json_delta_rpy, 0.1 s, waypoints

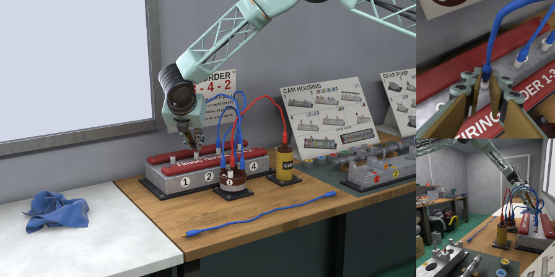R 621 -825 144, -42 -52 -74, -76 65 -3, 14. Camera 1347 615 653, -46 -84 -29, -87 48 -3

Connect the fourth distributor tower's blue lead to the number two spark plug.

{"arm": {"position": {"x": 0.5, "y": 0.2, "z": -17.8}, "rotation": {"roll": 0.5, "pitch": -0.2, "yaw": 0.3}, "grip": 0.00}}
